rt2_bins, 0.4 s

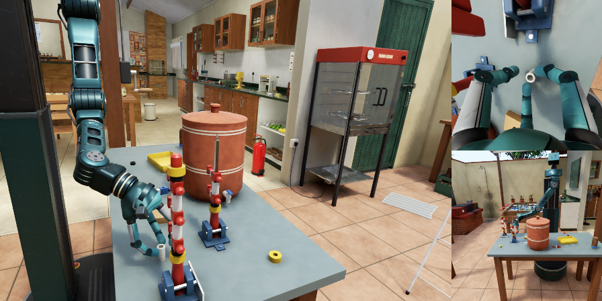R 223 -515 46, 36 -22 -91, -78 47 -42, 32, tips 0 -24 153, 21 12 152, -21 12 153. Base. Camera 127 -1066 456, 40 87 -30, 91 -41 4

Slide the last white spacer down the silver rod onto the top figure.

0 130 127 123 128 128 128 223 128 131 128 125 127 128 131 126 127 128 128 128
